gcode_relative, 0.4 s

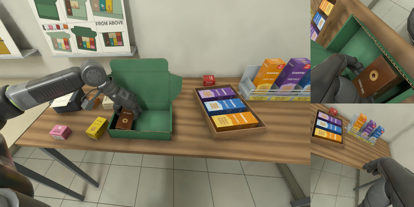R 263 -284 290, 0 0 -100, 100 0 0, 96, tips 15 -12 123, 21 106 124, 4 106 125, -13 107 122, -28 104 102. L 420 330 55, 8 28 -96, -32 92 25, 53, tips 16 -14 124, 24 -82 126, 6 -81 126, -10 -43 56, -22 -42 51. Base. Head 26 36. Camera 151 38 470, 63 35 -70, 43 -90 -7

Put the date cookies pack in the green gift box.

T2 G91 G1 X0.4 Y1.9 Z-4.0 A0.0 B0.0 C0.0 S55.5
T2 M100 (thumb) -0.6 15.6 2.0
T2 M100 (index) 0.3 -9.5 1.2
T2 M100 (middle) 0.3 -9.4 1.4
